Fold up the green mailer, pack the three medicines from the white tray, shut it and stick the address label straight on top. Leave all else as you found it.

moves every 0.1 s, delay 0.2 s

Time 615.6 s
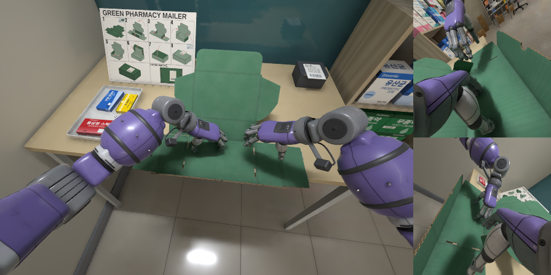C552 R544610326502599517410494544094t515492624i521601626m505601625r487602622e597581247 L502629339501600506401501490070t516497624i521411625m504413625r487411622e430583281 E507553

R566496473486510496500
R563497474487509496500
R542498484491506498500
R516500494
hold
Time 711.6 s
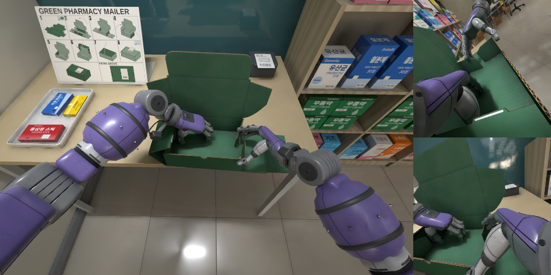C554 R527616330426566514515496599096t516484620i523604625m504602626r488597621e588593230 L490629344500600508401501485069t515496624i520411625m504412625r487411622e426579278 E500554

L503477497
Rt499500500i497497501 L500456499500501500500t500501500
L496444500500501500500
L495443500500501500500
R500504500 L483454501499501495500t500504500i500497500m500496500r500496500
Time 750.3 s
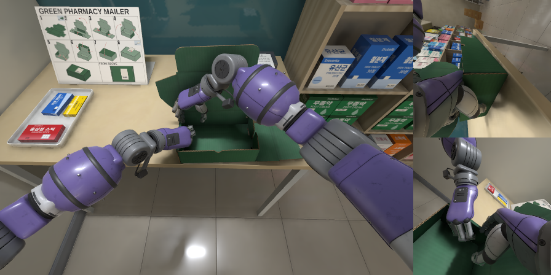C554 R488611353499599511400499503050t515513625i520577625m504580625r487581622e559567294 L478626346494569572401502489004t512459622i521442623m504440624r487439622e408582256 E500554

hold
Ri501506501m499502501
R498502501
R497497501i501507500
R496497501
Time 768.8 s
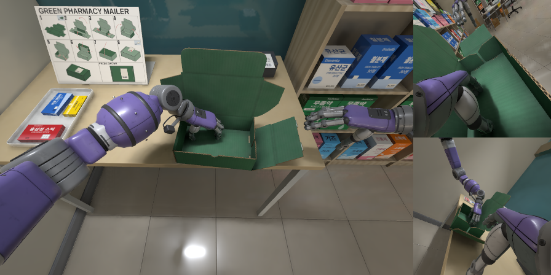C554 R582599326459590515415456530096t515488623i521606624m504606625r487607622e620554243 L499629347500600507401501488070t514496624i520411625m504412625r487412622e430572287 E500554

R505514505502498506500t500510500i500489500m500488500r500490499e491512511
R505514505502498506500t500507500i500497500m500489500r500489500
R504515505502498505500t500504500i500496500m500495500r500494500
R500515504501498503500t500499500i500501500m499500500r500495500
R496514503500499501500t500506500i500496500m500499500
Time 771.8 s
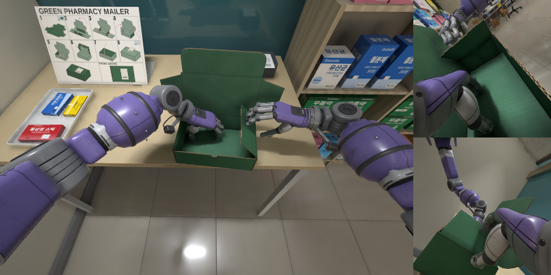C554 R538607339432572513428431512060t515509624i521584626m504585625r488585621e597576263 L499629347500600507401501488070t514496624i520411625m504412625r487412622e430572287 E500554

R494510502500502487500t500502500i500499500m500497500r500497500
R496509502500502485500t500503500i500497499
R497510501501502485500t500499500m500495500r500495500
R498512501503503488500t500499500i500496500m500495500
R499513500505504492500t500500499i500499500m500498500
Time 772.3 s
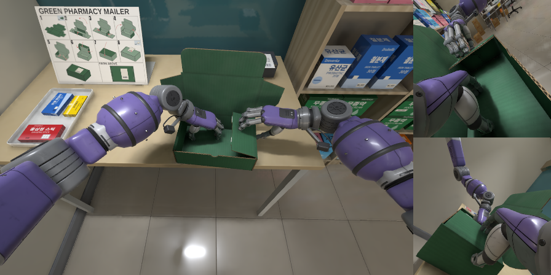C554 R535612340447583516417445512057t515511624i521583625m504583625r488582621e598576263 L499629347500600507401501488070t514496624i520411625m504412625r487412622e431572287 E500554

R501513500506505495500t501514499i500493500m500497500
R502512500506504498500m500497499r500498500
R502508501504502499500t500507500i500494500r500497500
Ri500493500m500498500r500496500
R499503501500500500500
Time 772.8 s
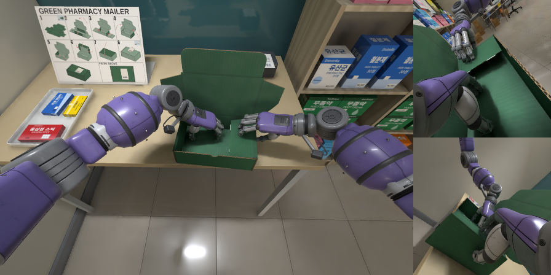C554 R536617340457587526413453513047t515518624i521580625m504579625r488578621e600576259 L499629347500600507401501488070t514496624i520411625m504412625r487412622e431572287 E500554

Rt500503500i499493499m500498500r500497500
Ri499495499m500498500
R499502501499500499500t501504500i500494499r500498500
R498504501499500493500e506492504
R497505501499501487500t501505500i500494500m500498500
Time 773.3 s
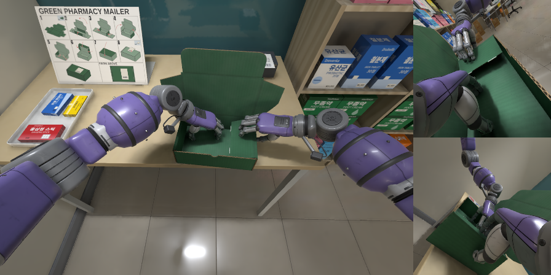C554 R536618340458586528413453513043t515519624i521578625m504576625r488573621e601576258 L499629347500600507401501488070t514496624i520411625m504412625r487412622e430572287 E500554

R497506500499501483500r500499500
R498507500500501482500
R498508500501501482500r500499500
R498508500501501482500
R499508500501501482500t501505499i500495499m500497500r500497500
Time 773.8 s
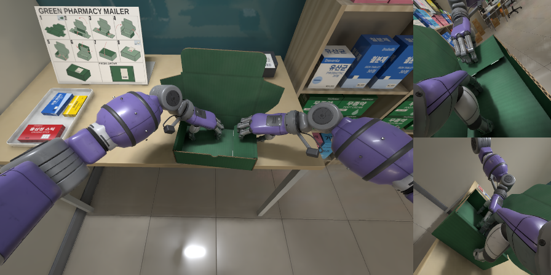C554 R536620339482594529404477515037t515522624i521573625m504574625r488571621e604570261 L499629347500600507401501488070t514496624i520411625m504412625r487412622e430572287 E500554

R500509500501502482500r500497500
R501511500502503482500m500497500r500497500
R501512500502504483500t500503500i500497500m500498500r500498500
R501511501502505485500t500503500m500498500r500498500
R501510501501504488500t500503500i500497500m500498500r500498500
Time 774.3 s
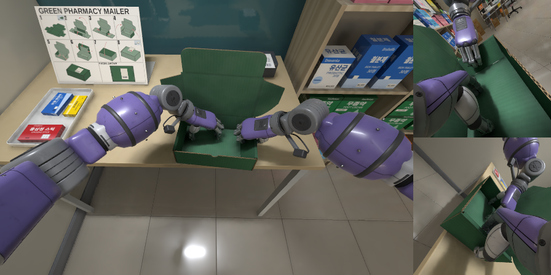C554 R537623339509594532402504517030t516526623i520570624m504571625r488568621e603568266 L499629347500600507401501488070t514496624i520411625m504412625r487412622e430572287 E500554

R501508501500503491500i500497500m500498500r500498500
R503507501499503493500r500499500
R504507501499502495500t500503499
R505507501
R506507501
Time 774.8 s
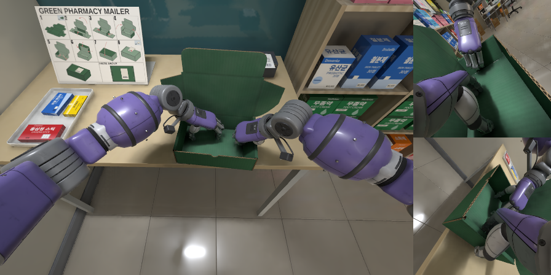C554 R537625339529590533405521524027t515528624i520570625m504570625r488566621e599570269 L499629347500600507401501488070t514496624i520410625m504412625r487412622e431572287 E500554

R507507501499500500500
R507506500502498503500
R508506500505495507500t501503500
R508505499506493510500i501496500
R508505499507493511500t501501500
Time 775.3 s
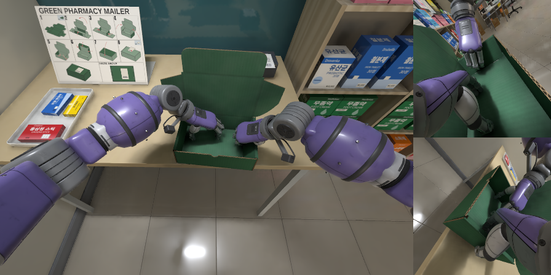C554 R537625339526589537404518523027t515529623i520570625m504570625r488566622e600570268 L499629347500600507401501488070t514496624i520410625m504411625r487412622e431572287 E500554

R508504500508493511500i500494499
R507503500508493511500t500501499i500495499
R507502500507493511500t500502499i500494499
R506502500507493512500t500503499i500493499m500497499
R506501500508493512500t500505500i500491499m500496499
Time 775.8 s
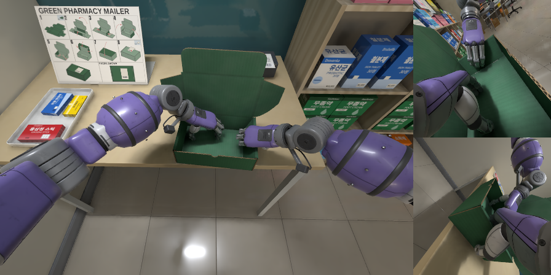C554 R538626338502586550401496511025t516531623i520571625m504570625r488567622e607568260 L499629347500600507401501488070t514496624i520410625m504412625r487412622e431572286 E500554

R506501500508494511500t500505499i500491498m500496499r500498499
R505500501506497507500t500506499i500490498m500495499
Rt500507498i500488497m500494498e501500497
Rt501508498i500487497m500493498
Rt501510497i500487497
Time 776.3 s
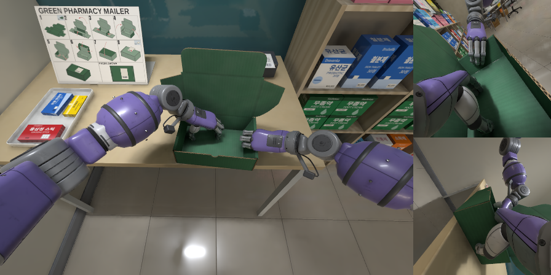C554 R539626338483579559402479500021t516534623i521570626m504569625r488567621e609568254 L499629347500600507401501488070t514496624i520410625m504412625r487412622e431572286 E500554

Ri500486497
Rt501512496i500486496m501493498
R503500502499500500500i500485496r500498500
R502500502496503496500t501514496
R501500502492505491500t501515495i499484495m500492497r500497499
R501501502491507488500
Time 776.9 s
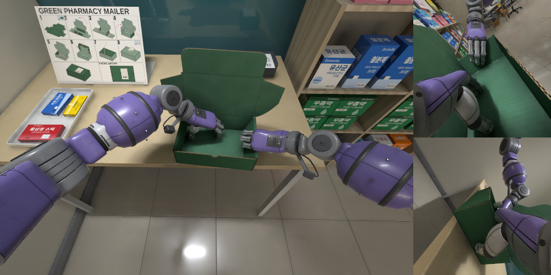C554 R539626338483579559402479500020t516534623i521570626m504568626r488566621e609568255 L499629347500600507401501488070t514496624i521410625m504412625r487412622e431572286 E500554

R501502503490508488500t501517493i499483495
R501503503490508488500t502519492
R502503503489508487500
R502504503489508486500t502523491i500483496r500499500
R503505503490507488500
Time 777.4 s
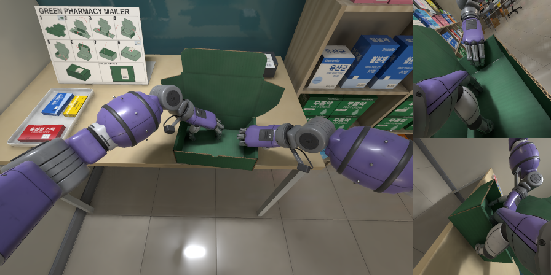C554 R538626338504588547401497512020t516533623i520568625m504566624r487565621e608564263 L499629347500600507401501488070t514496624i520410625m504412625r487412622e431572287 E500554

R505505502496503496500t503526489i500483495m501493499
R507506501503498504500t503527488m501492499
R508505500507494508500t503529487i500483495
R508505500508494510500
R507504500508494510500t503528487i499480494m500491497r501497500
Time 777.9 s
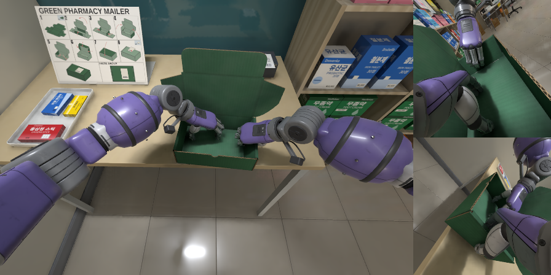C554 R538626339513591540402507517020t516532624i521567625m504567625r487564621e606564266 L499629347500600507401501488070t514496624i520410625m504412625r487412622e431572287 E500554

R505503500508493511500
R505502500509493511500t503529486i499477493m500488496r500496499
R504501501509494511500r500495499
R502500501506497507500e501505492
R499499502t504525488i500484494m500492497
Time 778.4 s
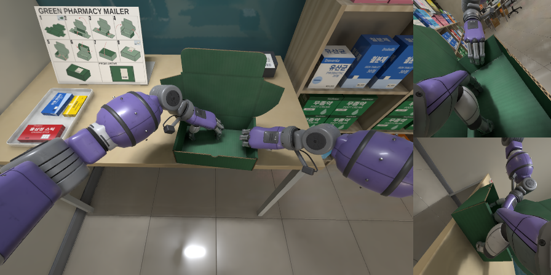C554 R539626338491584554401486504010t516539621i520563625m504564625r488564621e610563259 L499629347500600507401501488070t514496624i521411625m504412625r487412622e430572286 E500554

Rr500496499
Rt504525487i500485494
hold
hold
R499501502503502498500
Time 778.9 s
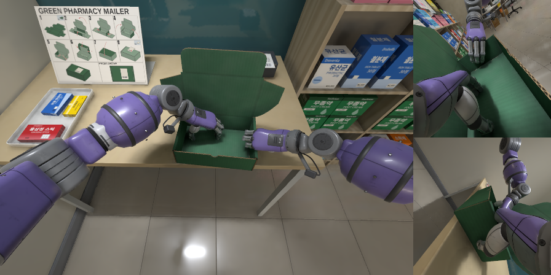C554 R540626338485581557402481501004t516541621i521559624m504560624r487562621e611564257 L499629347500600507401501488070t514497624i521411625m504412625r487412622e430572286 E500554

R498502501506504495500
R497503501507505493500r501495498
R496504501508505493500
R496506501509506492500
R497508501510507490500
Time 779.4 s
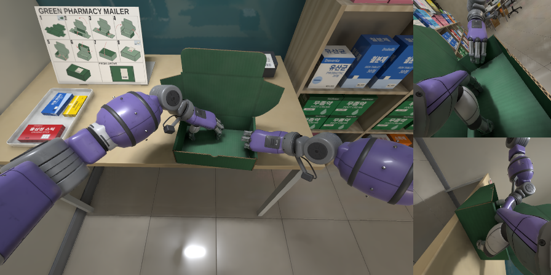C554 R540626338494578562401488505004t516541621i521559624m504560624r488562621e612561259 L499629347500600507401501488070t514497624i520411625m504412625r487412622e430572287 E500554

R499511502511506491500
R500513502511504494500t503526487i499485493m501493497r500497499
R501515502509502496500
R501516502508501497500
R501516502
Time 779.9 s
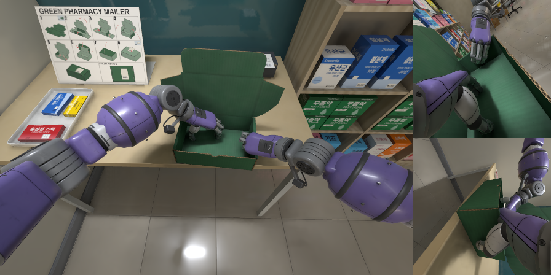C554 R539626339507571570401497513004t517539622i521558624m504559624r488560621e608571252 L499629347500600507401501488070t513496624i520411625m504412625r487412622e431572287 E500554

R501517502
hold
hold
R501508503503500498500
R500500503499501498500t502520491i499489496m500495498
R499498504500501499500t501507498i500496499m500498499r500499500
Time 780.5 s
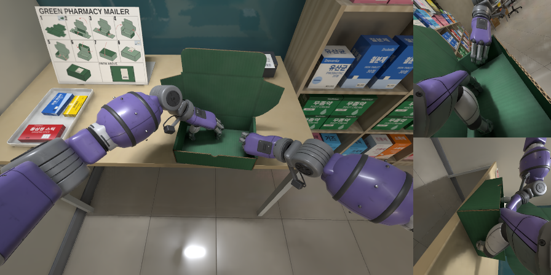C554 R539626339509571570401498514004t516539622i521558624m504559624r488560621e607572251 L499629347500600507401501488070t513496624i520411625m504412625r487412622e431572287 E500554

R499497503t500499500i500500499m500501500r500501500
R500498503502500500500t500499500i500501500r500502500
R500498503500500500500t500499500i500501500m500502500r500502500
Rt500499500i500502500m500503500r500503500
R500497502497500501500t499498500i500502500r500503500
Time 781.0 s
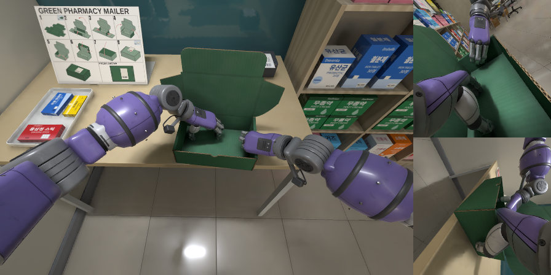C554 R539625339510573567401500515008t517537622i522560624m504560624r488561621e607572252 L499629347500600507401501488070t514496624i520411625m504412625r487412622e430572287 E500554

R500480503488500502500t499488500i500509500m500508500r500508500e505485514
R501461504478500504500t499487501i500509501m500508501r500508501e506474527
R501451505470500505500
R501450504468501506500i499503501m500503501
R505452500477511511500t500497501i499503500m500502500r500502500
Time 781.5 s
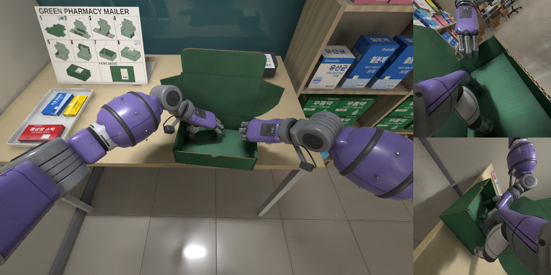C554 R539615339508586550401500515029t516525623i522569625m504570625r488570621e609567258 L499629347500600507401501488070t514496624i521411625m504412625r487412622e430572287 E500554

R512454497486522515500i500502500
R517458494492529517500m500501500
R517457494493531517500
R516457495493531517500
R514460496494529516500
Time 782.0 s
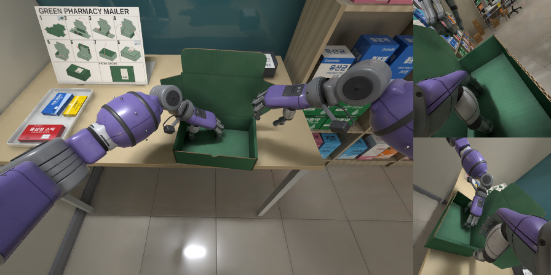C554 R544591336495597522412485546036t515521624i521572625m504572625r488573622e613556262 L499629347500600507401501488070t514496624i521411625m504412625r487412622e430572287 E500554

R509475498496518510500
R504491500498507504500
hold
hold
hold
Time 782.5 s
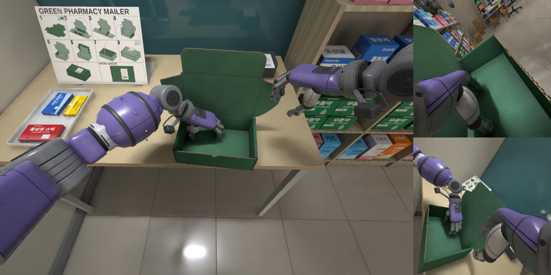C554 R548577334484597518436476573036t515521624i521572625m504572625r488573622e620547253 L499629347500600507401501488070t514496624i520411625m504412625r487412622e431572287 E500554

hold
R500502502
R500503503
hold
hold
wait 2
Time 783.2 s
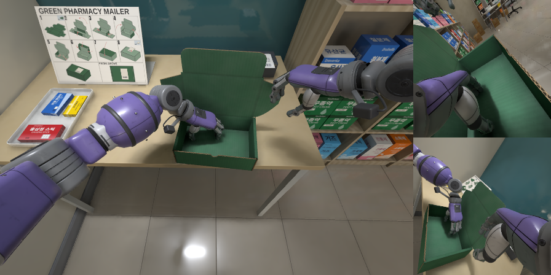C554 R549578335484597518436476573036t515521624i521572625m504572625r488573622e620548253 L499629347500600507401501488070t514496624i520411625m504412625r487412622e430572287 E500554

Re497509499
Re494517499
Re493521499
Re492520500
hold
hold
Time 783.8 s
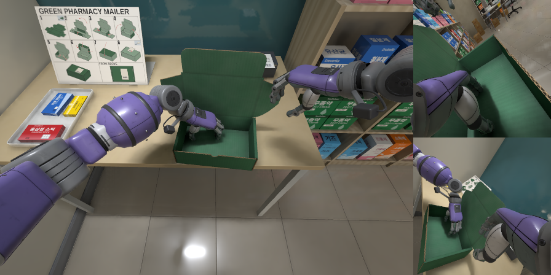C554 R549578335484597518436476573036t515521624i521572625m504572625r488573622e618553253 L499629347500600507401501488070t514496624i520411625m504412625r487412622e431572286 E500554

hold
R492481509500510506500
R483460517500519513500
R478449521500524516500
R478451521500524516500
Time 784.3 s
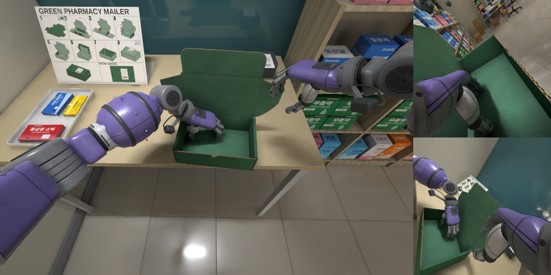C554 R547575336482597519440474575036t515521624i521572625m504572625r488573622e616557254 L499629347500600507401501488070t514496624i520411625m504412625r487412622e430572287 E500554

R478454522501524516500
R477458525502525515500
R476475531504526510500
R474492537505526507500
R479512527504517503500
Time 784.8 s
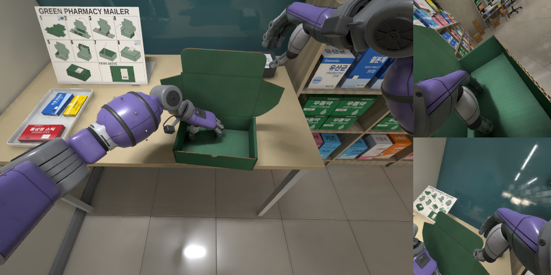C554 R534548348467588534490461592036t515521624i521572625m504572625r488573622e604561272 L499629347500600507401501488070t514496624i520411625m504412625r487412622e430572287 E500554

R486524512
R491531503
R491530502t500503500i500498500m500497500r500497500
R494520502t500505500i500496500m500495500r500495500
Rt500505500m500495500r500495500
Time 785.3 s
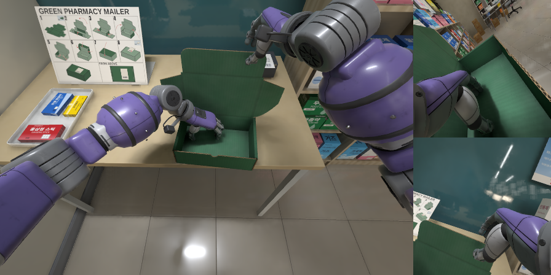C554 R526555357471585544510457590036t515521624i521572625m504572625r488573622e590568280 L499629347500600507401501488070t514496624i521411625m504412625r487412622e430572287 E500554

R500502502t500505500i500496500m500495500r500495500
Rt500504500i500496500m500495500r500495500
Rt500504500i500496500m500495500r500495500
Rt499504500i500496500m500495500r500495500
Rt499504500i500496500m500495500r500495500
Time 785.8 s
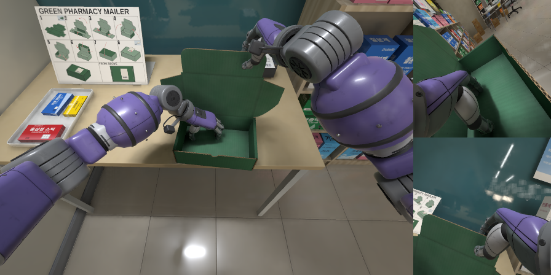C554 R525559357471585544510457590021t516528624i521566625m504564626r488564622e589570278 L499629347500600507401501488070t514496624i521411625m504412625r487412622e431572287 E500554

Rt500504500i500496500m500495500r500495500
Rt500504500i500496500m500494500r500495500
Rt500505500i500496500m500494500r500495500
Rt500505500i500496500m500494499r500495500
Rt500505500i500495500r500495500
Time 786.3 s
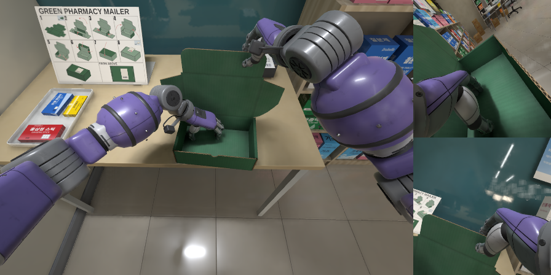C554 R525559357471585544510457590008t515535624i521559625m504556626r488557622e589570278 L499629347500600507401501488070t514496624i521411625m504412625r487412622e431572287 E500554

Rt500503500i500495500m500499500
Rt500500499i500495500
Rt500506498i499498499m500498499r500496500
Rt501514495i499495497m500496498
Rt502521492i499491496m500494497r500497498
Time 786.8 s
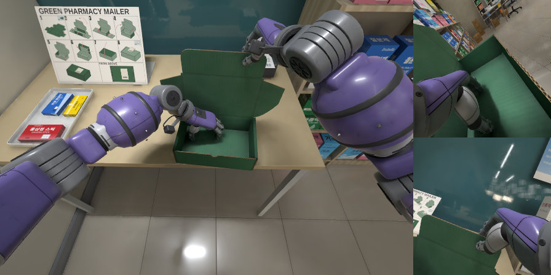C554 R525559357471585544510457590002t515537625i521554626m504553626r488551622e589570278 L499629347500600507401501488070t514496624i521411625m504412625r487412622e431572287 E500554

Rt502521492i499490496r501496498
Rr501495497
Rm501494497
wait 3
R500502499501500500500
R499506489510499501500
R499511479519498502500
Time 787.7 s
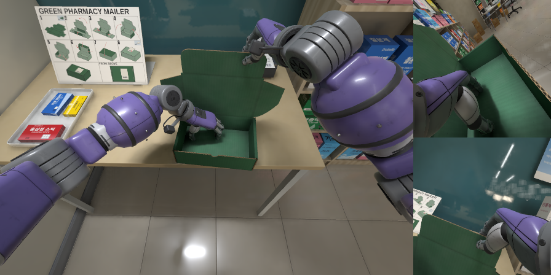C554 R525560357471585544510457590000t515540624i520554625m504552625r487550622e589570278 L499629347500600507401501488070t514496624i521411625m504412625r487412622e431572287 E500554

R499515476524497502500
R499518482525497502500t501518493r501496498
R500520491524496501500t500517493i500488495
R501522497524496501500e492528452
R501523501524496501500t501516493r500496498e476533453
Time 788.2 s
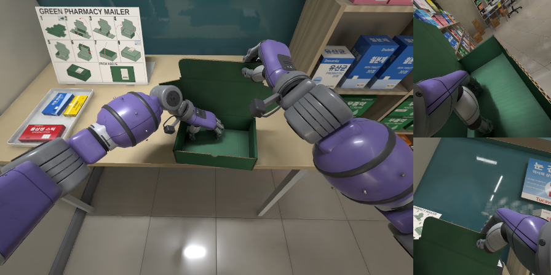C554 R524562349465563569508428569000t516542623i520557626m504553626r487551622e594580261 L499629347500600507401501488070t513496624i520410625m504412625r487412622e431572287 E500554

R501524505523496501500
R501526510520497499500
R502529516517499498500
R502530518514501498500t500511496i499489496m500493497r501495498
R500526512508501499500t500505498i500497499m500497499r501497499
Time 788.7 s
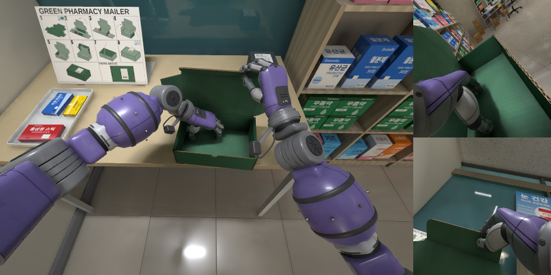C554 R524567349459529586504406534000t517545622i522558626m504555626r486553623e580596239 L499629347500600507401501488070t513496624i520411625m504412625r487412622e430572287 E500554

R499518507t501501500i500502501m500500499r501498499
R499513504t501501499i500504501m500500499r501498499
R498512504t501501499i500504500m500500499r501498499
R497512504t501500499i500504500m501500500r500499499
R497512504i500502500m501499499r501496498
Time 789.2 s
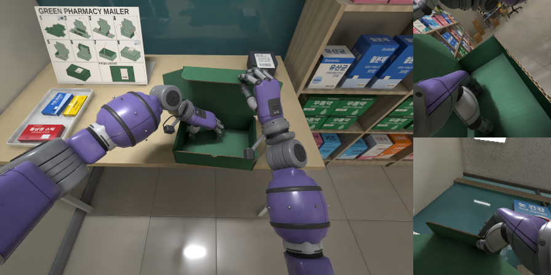C554 R524574353460520590502403522002t516541623i522559626m504558627r486558624e550603234 L499629347500600507401501488070t513496624i520411625m504412625r487412622e430572287 E500554

R496512503t501493500i500506500m501506499r500504499
R496512504t500484500i500509499m500509497r501507498
R497514506t499484501i500507499m500512498r501507498e498500502
R499515508t499491501i500503500m500508498r502507497e500499504
R499516508t499498501r503501496e500499505
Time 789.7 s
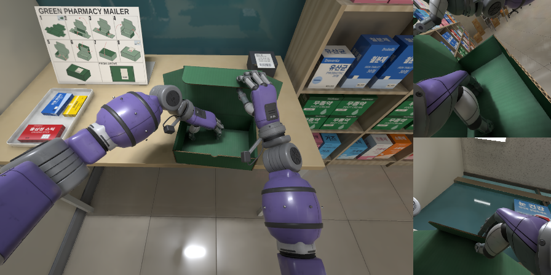C554 R524578353460520590502403523022t516530623i522568625m505568625r485569623e546603234 L499629347500600507401501488070t513496624i520411625m504412625r487412622e430572287 E500554

R499515508i499499500m499500499r503497497e498500505
R499512507i499497499m499498500
Rm499496500r501493499
Rm500495500r501492499
Rm500494500r501491499
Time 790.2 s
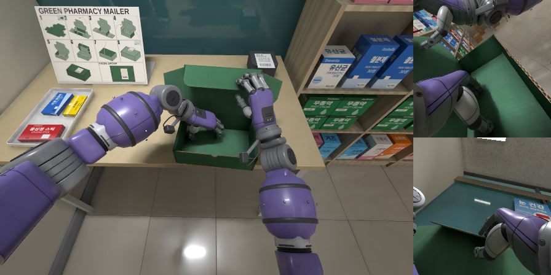C554 R524583356460520589502403523032t515525624i521569625m504575624r489576620e546603236 L499629347500600507401501488070t513496624i520411625m504412625r487412622e430572287 E500554

Rm500493500r500493500
Ri500501500m500493500r500492500
Rr500492500
R500504501t500496500i500504500m501497499r500495500
R499497491497500500500m501499499r499496499
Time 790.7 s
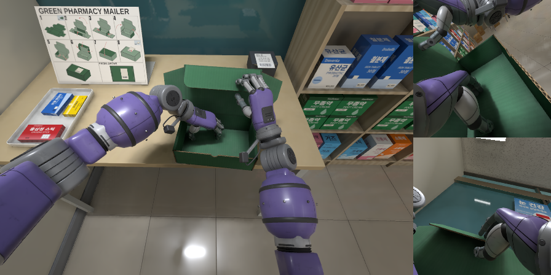C554 R523583356460520590502403522029t515525624i521568625m503571626r489572621e545603236 L499629347500600507401501488070t513496624i520411625m504412625r487412622e430572287 E500554

R498487480496500501500r499497499
R498480473496500501500m500501499r499497499
R501478472496500501500
R506477473496500501500m500502500r499499500
R509476474496500501500m500502501
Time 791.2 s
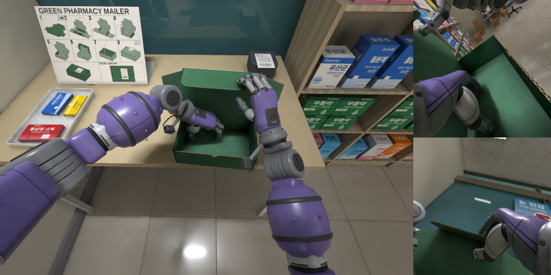C554 R523577347460524589503404527034t515522624i521572625m504570625r488570621e552603229 L499629347500600507401501488070t514496624i520411625m504412625r487412622e430572287 E500554

R509475474496500501500r500502500
R511476475495500501500r500503500 L496514497
R520484484490497499500 L496511497t501498501i501501501r500499500
R532494495485494498500e584453510 L497507496t501501501i501499501m500497501r500497500
R539499501481492497500e580440511 L498503496t502504501i501498501m500496501r500495500
